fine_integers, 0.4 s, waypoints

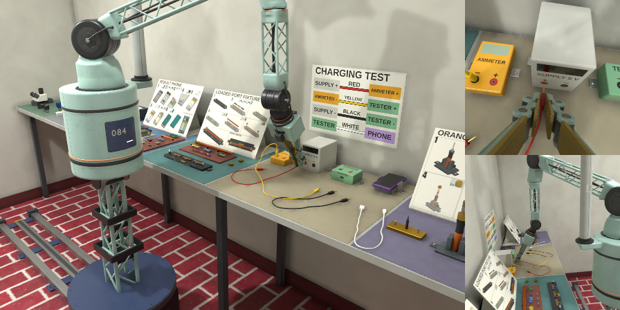R 544 590 57, 0 49 -87, 100 0 0, 10. Base. Camera 1479 -757 670, -66 67 -34, 71 70 -1
54431,59002,5692,-19334,-19285,-5084,973,0,0,0

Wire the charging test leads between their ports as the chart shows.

54348,59443,5624,-19331,-19275,-5078,0,-8,-1,1
